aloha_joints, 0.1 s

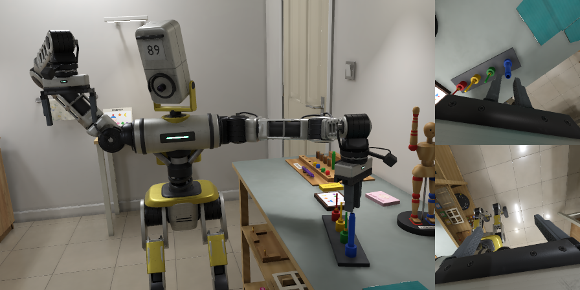R joints 8 139 27 102 -33 105 -151, 282 -289 397, 0 0 -100, 0 -100 0, 110. L joints 93 59 -78 71 -93 103 -133, 497 435 157, 0 0 -100, 58 -81 0, 26. Torso joints 333. Base. Camera 1336 -9 559, -96 11 -24, 13 99 -5
[1.620, 1.038, -1.370, 1.235, -1.631, 1.806, -2.328, 0.23, 0.136, 2.422, 0.469, 1.776, -0.571, 1.829, -2.636, 1.00, 0.333, 0.000, 0.000, 0.000]

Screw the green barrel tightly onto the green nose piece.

[1.622, 1.127, -1.348, 1.335, -1.612, 1.837, -2.017, 0.23, 0.138, 2.422, 0.469, 1.777, -0.570, 1.829, -2.635, 1.00, 0.333, 0.000, 0.000, 0.000]
